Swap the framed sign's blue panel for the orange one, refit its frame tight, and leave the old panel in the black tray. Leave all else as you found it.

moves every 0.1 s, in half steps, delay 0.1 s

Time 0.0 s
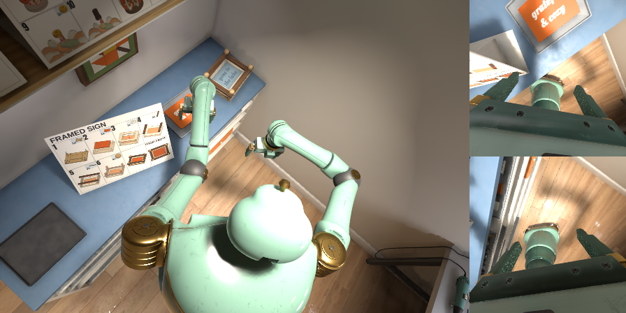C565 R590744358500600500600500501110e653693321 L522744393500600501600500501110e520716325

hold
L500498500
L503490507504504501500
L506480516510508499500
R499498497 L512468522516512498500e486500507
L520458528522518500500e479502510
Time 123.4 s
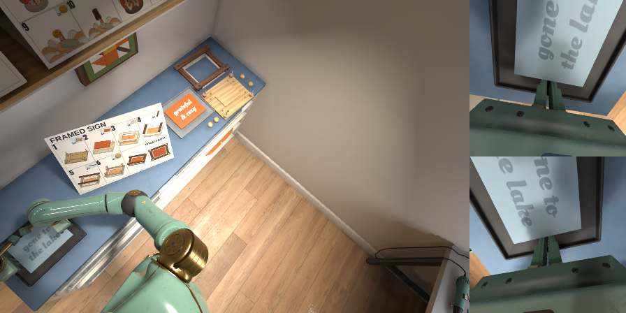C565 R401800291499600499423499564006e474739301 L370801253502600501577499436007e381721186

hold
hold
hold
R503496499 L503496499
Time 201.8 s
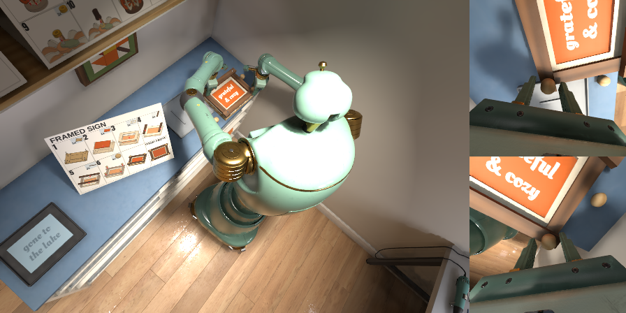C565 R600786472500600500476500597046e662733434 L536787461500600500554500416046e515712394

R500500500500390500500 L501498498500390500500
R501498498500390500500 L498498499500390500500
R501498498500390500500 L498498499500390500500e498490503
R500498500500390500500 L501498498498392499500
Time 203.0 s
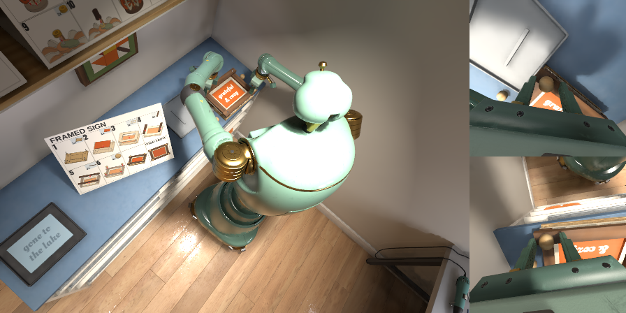C565 R600787472500600500461500408046e663733435 L536787461500600500506500600046e515707396

R500498500500478500500 L499500497500478500500
hold
hold
L500498500
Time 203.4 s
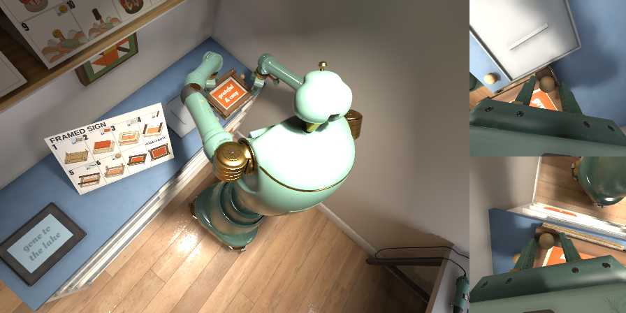C565 R600786472500600500479500402046e663733435 L536787461500600500487500599046e515707396

hold
hold
R500500500 L501498498
R502500501500500500460 L502500497502502501460
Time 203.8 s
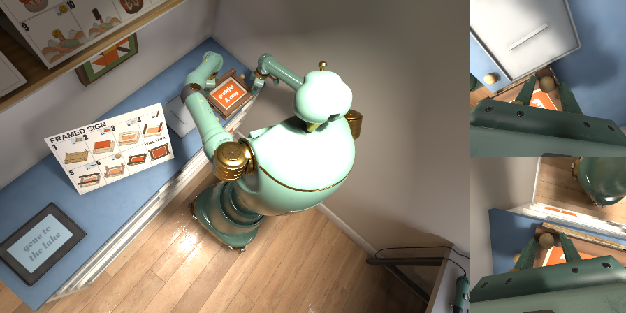C565 R600786472500600500479500402046e663733435 L536787461500600500488500599046e515707396

R502500501500500500460 L501500498502502501460
R500498500500500500471 L500498500500500500460
L500498500
R500498500500508500500 L500498500500506500500
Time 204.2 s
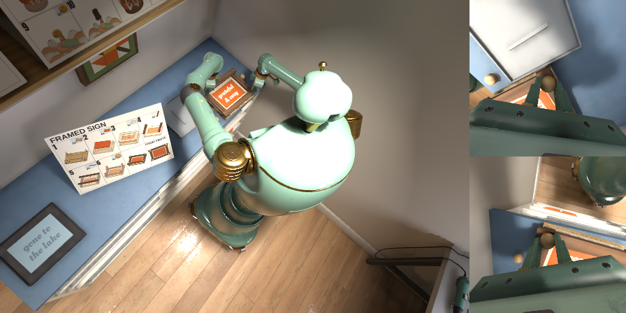C565 R600787472500600500479500402026e663733435 L536787460500600500488500599026e514707396

R500498500500548500500 L500498500500546500500
R500498500501588498500 L501498498500588500500e498502499
R501498498501604498500 L501498498500606500500
R501498498501608498500e496504495 L501498498500608500500
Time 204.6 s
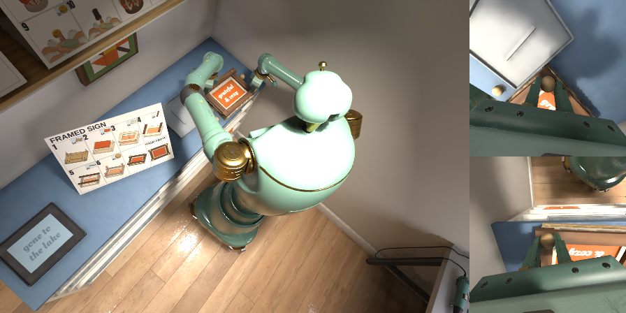C565 R600787472500600500438500421026e663733435 L536787460500600500532500595026e514708395

R501498498501610498500 L501498498500610500500
R499500497501610498500 L501498498500610500500
R499498497501608498500 L503498499500608500500
R499498497501610498500 L503498499501610498500
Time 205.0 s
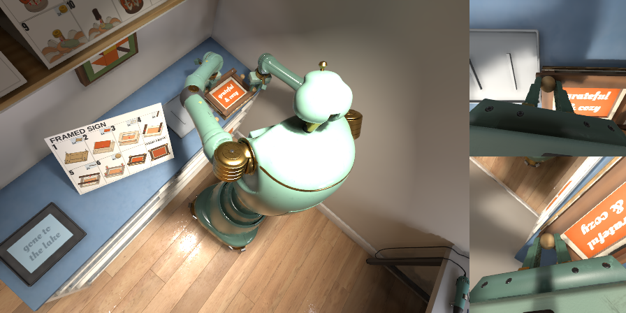C565 R600787472500600499402500483026e662733435 L536787460500600500587500549026e514710395

R498498499501610498500 L504498501501610498500e498502499
R498498499501610498500 L504498501503610499500
R497498498501610498500 L506498499501610498500
R497500498500608500500 L507498500501610498500
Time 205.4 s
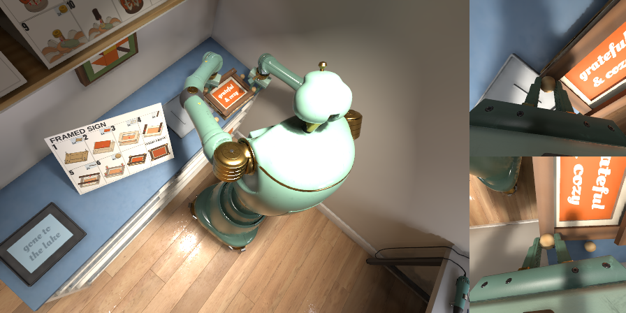C565 R600787472500600500421500562026e663733435 L535787460500600500595500468026e514711394

R497498498502608501500 L507498500501610498500
R497498498502610501500e496504495 L507498500501610498500
R497498498502610501500 L508498498501610498500
R497500498502610501500 L508498498501610498500
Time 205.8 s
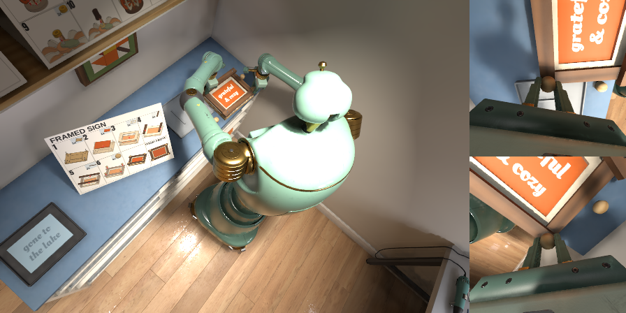C565 R600787472501600500504500600026e662734434 L535787461500600500530500405026e515713393

R497500498502608501500 L508498498501610498500e500500500
R497500498503608499500 L509498501501610498500
R497498498503608499500 L509498501501610498500
R497498498503610499500 L507498500501610498500
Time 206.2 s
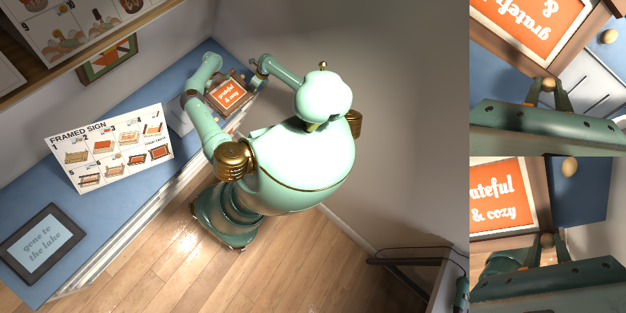C565 R600787472500600499569500572026e662734434 L535787460499600500459500409026e515714393

R497498498502610501500 L508498498501610498500
R498498499502610501500 L507498497501610498500
R498498499503610499500 L506498499501610498500e498500499
R498498499503602499500 L506498499501602498500
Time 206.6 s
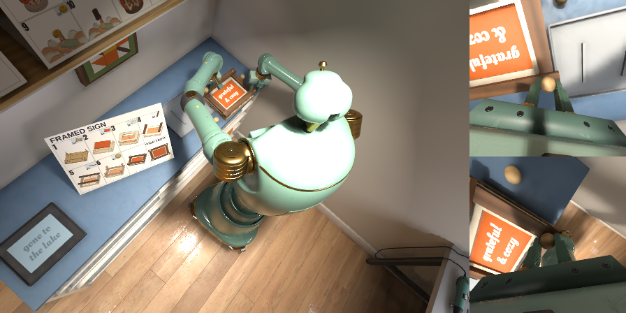C565 R600787472500600499599500486026e662734434 L536787460499600500402499480026e515715393

R498498499500562500500 L504498501501562498500
R498498499500522500520 L503498499501522498520
hold
hold
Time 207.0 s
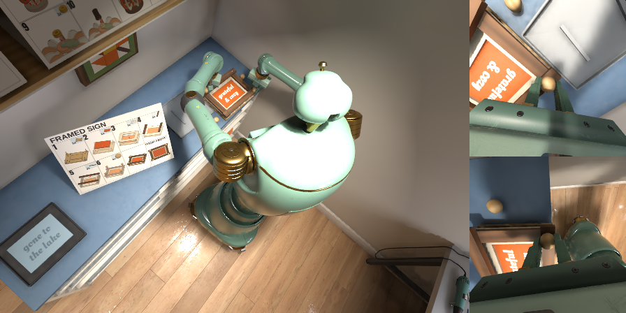C565 R600787472500600500586500449046e662734434 L536787461500600500402500519040e515715393

R503500499
R501500498500492500500 L501500498500492500500
R501500498500452500500e499506494 L501500498500452500500
R501500498500412500500 L500498500500412500500
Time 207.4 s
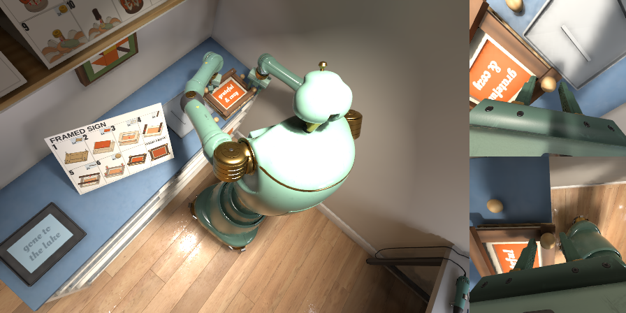C565 R600787472500600500590500456046e662734434 L536787460500600500401500512046e515715393

R500498500500394500500 L498498499500394500500
R500498500500392500500 L501500498498392499500
R500500500498390499500 L500500500498390499500e499490502
R500500500498390499500 L500498500500390500500
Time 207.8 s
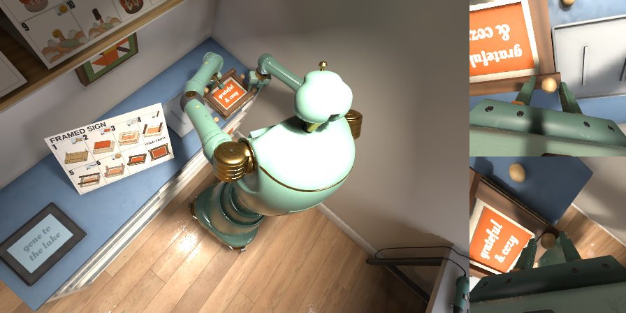C565 R600787472500600500597500523046e662734434 L536787460500600500416500446046e515715393

R500498500499392502500 L498498499500392500500
R501498498499390502500 L501498498500390500500
R501498498500390500500 L501498498498390499500
R500498500500390500500 L501498498498390499500
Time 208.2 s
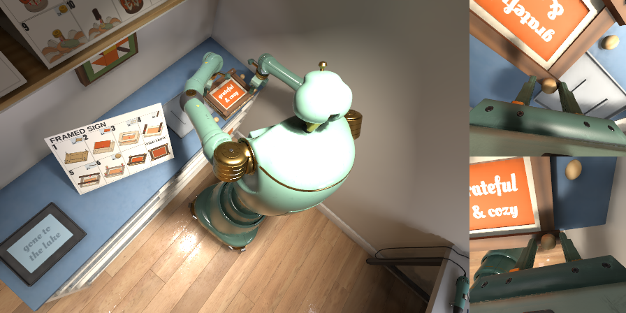C565 R600787472500600500538500592046e662733435 L536787460500600501495501400046e514714393

R500500500500390500500e497504498 L500498500498392499500e499490504
R500500500500390500500 L500498500500390500500
R501500498500392500500 L501498498500392500500
R500498500500392500500 L499498497498390499500
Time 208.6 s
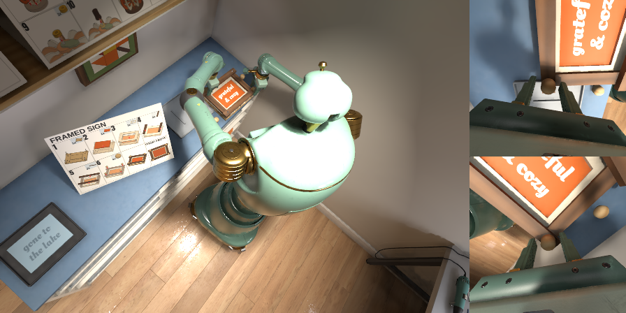C565 R600787472500600500466500594046e662734434 L536787461500600501563500422046e514712394

R500498500500392500500 L498500499498392499500
R500498500500390500500 L500500500500390500500e501488506
R501500498500392500500 L501498498500392500500
R501500498500390500500 L501498498498390499500
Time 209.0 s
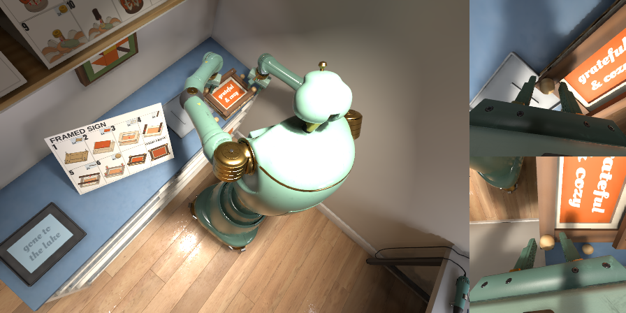C565 R600787472500600500408500539046e662733435 L536787461500600501600500494046e514711394

R500498500500392500500e497504498 L498500499498392499500
R500498500500392500500 L501498498500392500500
R501500498500390500500 L501498498500392500500
R500498500500390500500 L501500498500390500500
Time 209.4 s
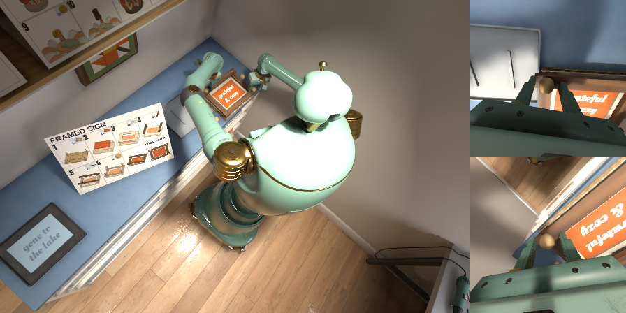C565 R600787472500600500414500448046e662733435 L536787460500600500564500577046e514709395

R500498500498390499500 L500498500500390500500e499486504
R500500500498398499500 L500498500499398497500
R500500500499436502500 L498498499501436498500
L499498497500478500500
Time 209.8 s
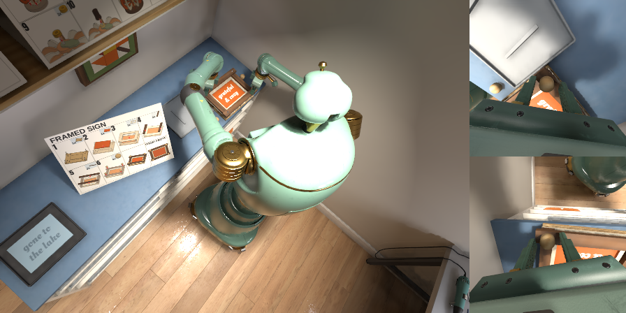C565 R600787472501600500469500405046e662733435 L536787460500600500498500600046e514707396

R501498498500498500500 L501498498
hold
L500500500
hold
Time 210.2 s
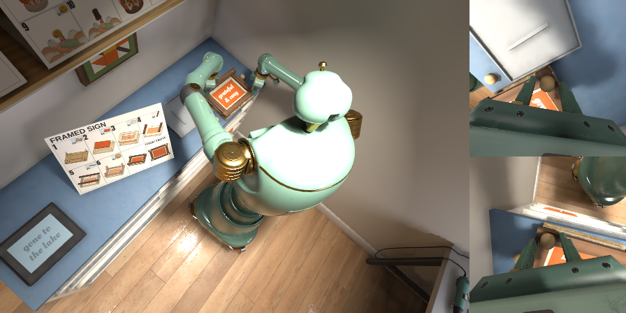C565 R600787472500600500479500402046e662733435 L536787460500600500488500599046e514707396

hold
R498498499 L499500497
R497498498502500501460 L499500497499498502460
R499498497502500501460 L499500497499498502460
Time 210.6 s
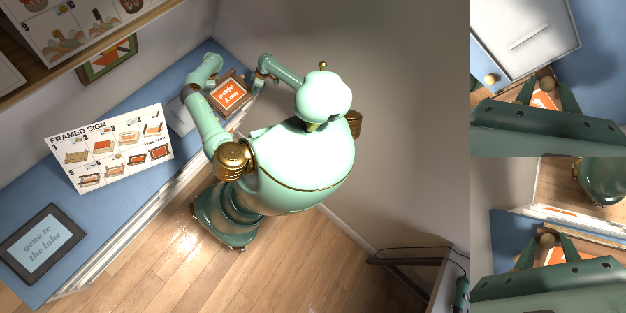C565 R600787472500600500478500402046e662733435 L536787460500600500488500599046e514707395

R501500498500500500471 L501498498500500500460
hold
R501500498500508500500 L501498498500508500500
R501500498500546500500 L501498498500546500500
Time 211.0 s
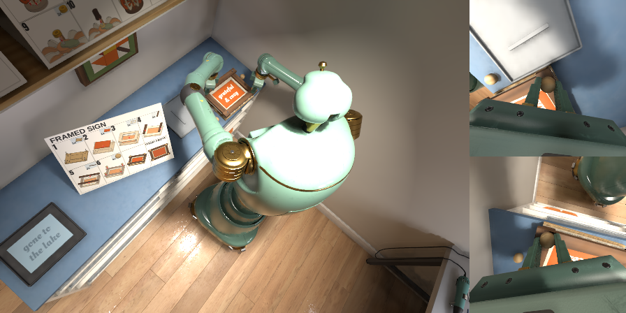C565 R600787472500600500478500403026e662733435 L536787460500600500488500599026e514707396

R501500498500586500500 L500498500500586500500
R501500498500604500500 L500498500500604500500
R499500497500608500500e499506494 L501498498500608500500e499504497
R499500497502608501500 L501498498501610498500
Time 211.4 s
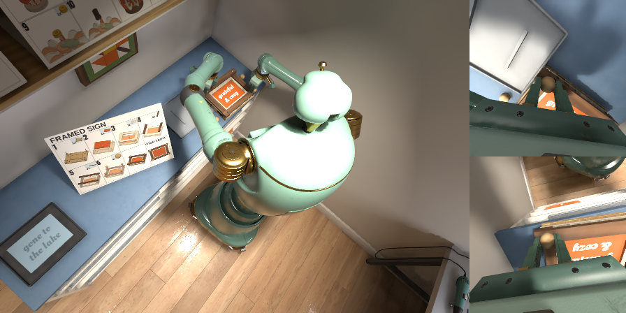C565 R600787472500600500424500435026e662733435 L536787460499600500550501587026e514709395

R499500497502610501500 L501498498501610498500
R498500496500610500500 L503498499501608498500
R498500496500608500500 L502498501501608498500
R498500496500608500500 L504498501501610498500e503502499
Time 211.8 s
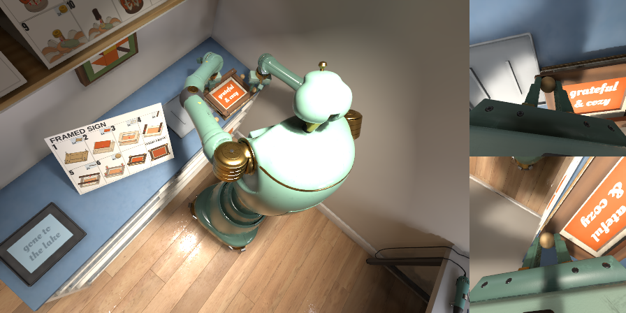C565 R600787472500600500401500513026e663733435 L535787460499600500598501521026e514711394

R495500497502606501500 L504498501501608498500
R495500497502608501500 L507498500501608498500
R495500497502608501500 L507498500501608498500
R494500498502610501500 L507498500500610500500
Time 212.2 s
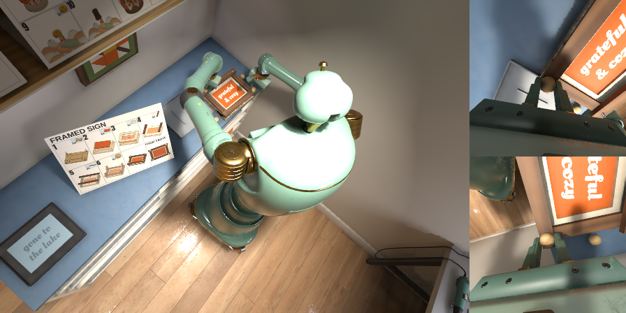C565 R601787472501600500442500581026e663733435 L535787460499600500582501443026e514712394

R494500498501608503500e493508496 L507498500500608500500
R494500498501608503500 L509498501501608498500
R494500498502608501500 L509498501501608498500e502502501
R493500500503608502500 L510498499499608497500e503500502
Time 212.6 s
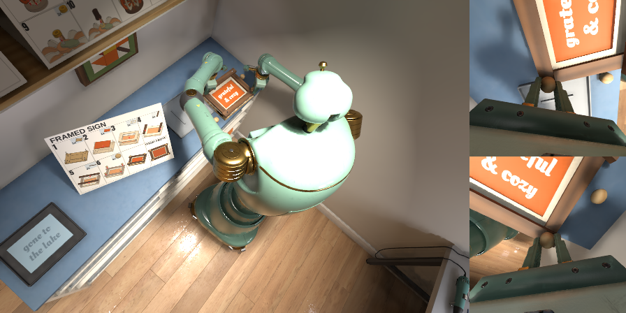C565 R601787472501600500520500598026e662734434 L535787460499600500514500401026e514714393

R493500500503604502500 L510498499498606499500e503502502
R496500499503588502500 L510498499498590499500e503504499
R496500499502570501500 L510498499499570497500e504504501
R496500499502564501500 L508498498499562497500
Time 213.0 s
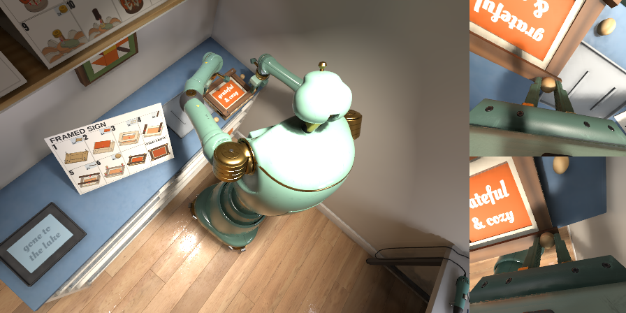C565 R600787471501600500575499566026e662735434 L535787460499600500450500413026e514714393

R497500501502562501500 L508498498499560497500
R497500501502562501500 L508498498498562499500
R497500501502562501500 L508498498500562500500
R497500501502562501500 L508498498501562498500
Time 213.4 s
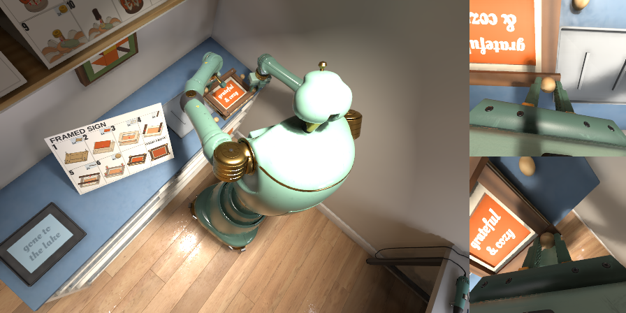C565 R600787471501600500598499519027e662735434 L535787460499600500414499449026e515715393

R498500499502564501500 L507498497499562497500
R497500498502562501500 L506498499498562499500
R497500498501556503500 L506498499500558500500
R497498498499536502500 L506498499501538498500
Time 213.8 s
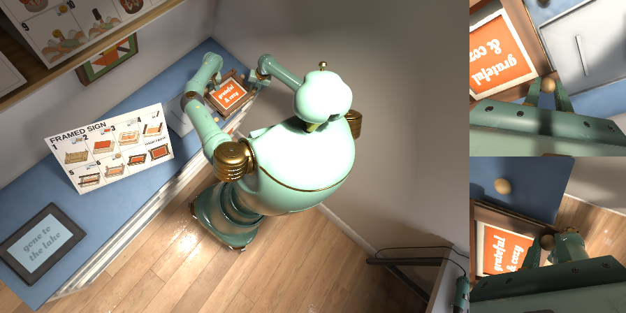C565 R600787472501600501598499478027e662735434 L535787460499600500401499487027e515716393

hold
R496498499
hold
R496498499502502501500 L507498500500504500500
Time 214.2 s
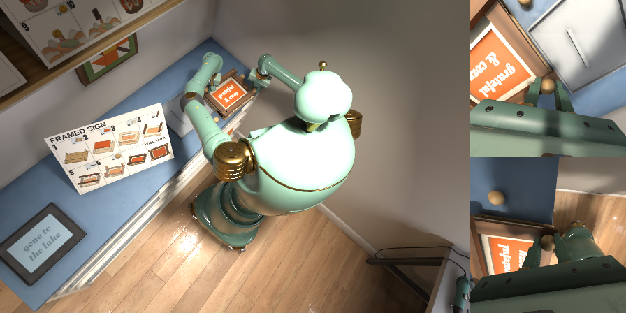C565 R600787472501600500593499464026e662735434 L535787460499600500400499503027e515716393

R496498499502514501500 L507498500500514500500
R496498499501526503500 L507498500501524498500
R494498498501532503500 L507498497499530497500
R494498498499530502500 L508498498499530497500e501494503
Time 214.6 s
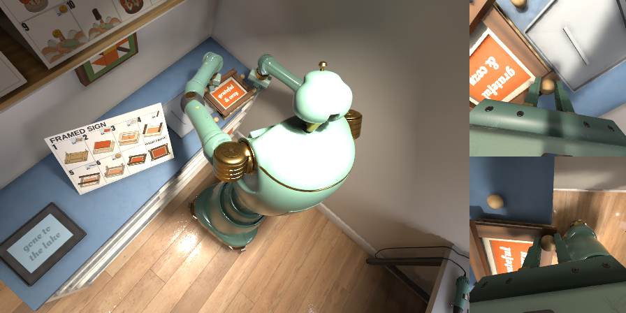C565 R601787472501600500588500453027e662735434 L535787460499600500401499515027e515716392

R494498498499518502500 L507498500501518498500
R493498500501508503500
hold
hold
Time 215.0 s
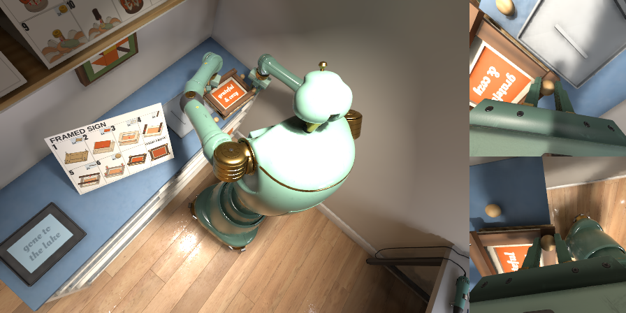C565 R601787472501600500583499444027e662735434 L535787460499600500403499526026e515715393

hold
hold
hold
hold
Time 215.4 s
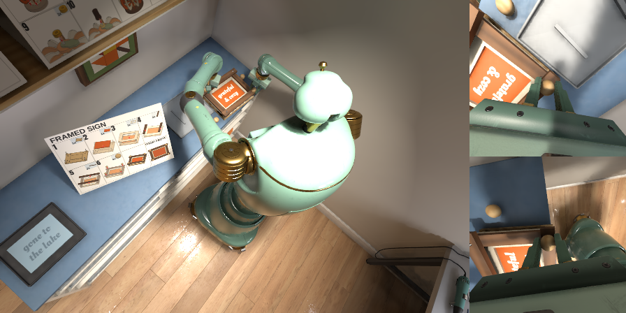C565 R601787472501600500583499444027e662735434 L535787460499600500403499526026e515715393

hold
R494498498501500503519 L510498499499500497520
hold
R496498499
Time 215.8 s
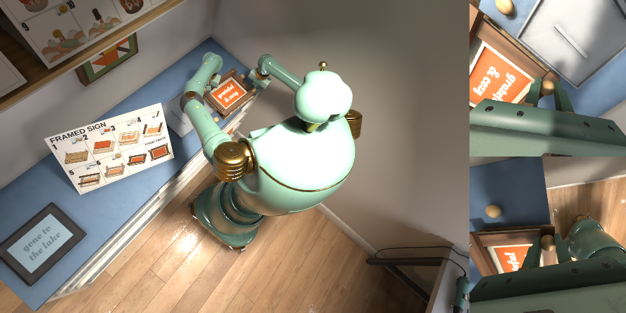C565 R600787471500600500582500443041e662735434 L536787460500600500404500527046e515715393

hold
R500490500500500500500 L498492499
R501476498 L500476500
R501464498 L500464500
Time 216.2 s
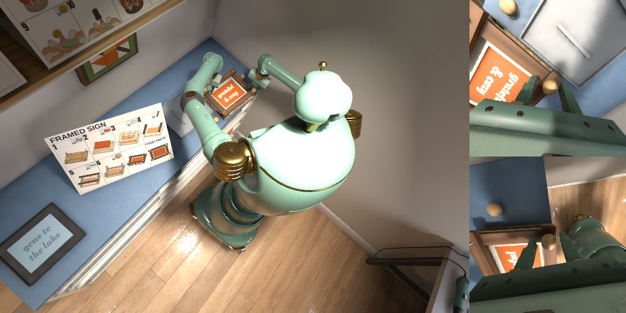C565 R600785472500600500582500443046e662734434 L536786460500600500404500526046e514714393

R500460500 L501460498
R500464500 L501462498
R500470500 L501468498
R500472500 L500470500
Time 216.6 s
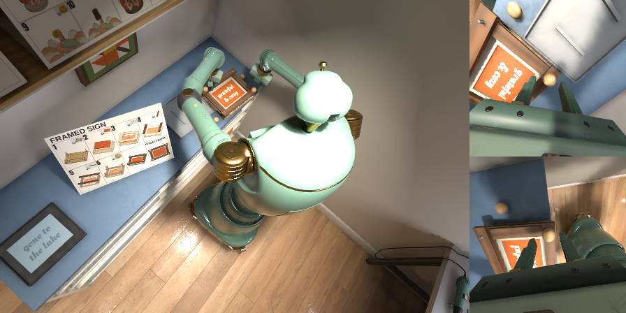C565 R600778472500600500582500443046e663731436 L536779460500600500403500526046e512712393

R499472497 L500470500
R501478498 L499478497
hold
L500496500
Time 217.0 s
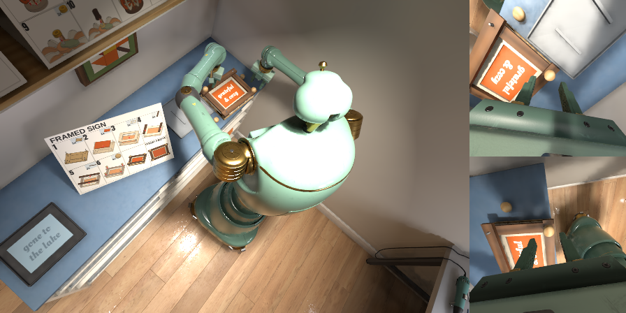C565 R600773471500600500582500443046e664728438 L536773460500600500403500526046e510709393

hold
hold
B500501505
B500502519
